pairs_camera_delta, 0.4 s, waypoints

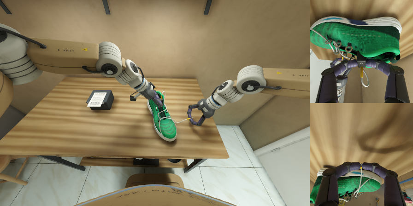R 188 88 562, -42 56 71, 22 82 -52, 1, tips 0 -10 130, 0 8 131. L 27 -9 534, 53 41 74, -33 -71 63, 14, tips 0 16 129, 0 -14 130. Base. Head 0 48. Camera 521, 0 -67 -75

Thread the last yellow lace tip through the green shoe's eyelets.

R: position x=-37 y=+10 z=-46 rotation rx=+4.6 ry=+5.7 rz=+12.8 grip=-1 thumb thumb_x=+0 thumb_y=+6 thumb_z=-3 index index_x=+0 index_y=-9 index_z=-5 | L: position x=-18 y=-2 z=+2 rotation rx=-0.3 ry=+10.2 rz=+10.7 grip=-14 thumb thumb_x=+0 thumb_y=-8 thumb_z=-4 index index_x=+0 index_y=+14 index_z=-8 | base forward=+0 left=+0 turn_left=+0.0 | head pan=+0.0 tilt=-0.1
